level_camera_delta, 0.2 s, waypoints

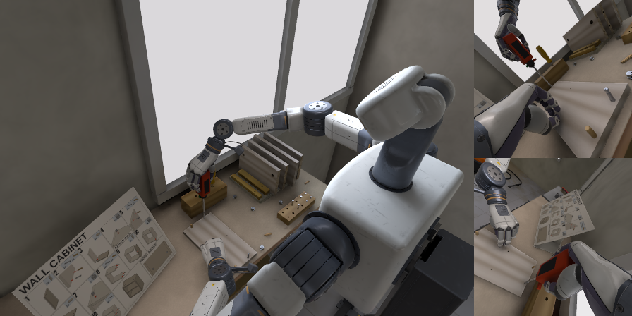R -93 831 842, -2 100 -2, -73 -3 -69, 36, tips 13 23 124, 22 73 125, 5 75 125, -13 69 121, -28 71 109. L -39 998 670, -10 90 42, 21 43 -88, 2, tips 15 -39 123, 24 -56 125, 6 -56 125, -10 -41 66, -21 -39 59. Base. Camera 1031, 2 64 77, 100 -4 0

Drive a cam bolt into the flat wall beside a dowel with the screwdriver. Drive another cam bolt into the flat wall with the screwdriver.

R499498501500500500485t504533488i498481495m499487496r500500500l500500500 L499509498499500500519t499519504m500500500r500500499l500500500 B500500500
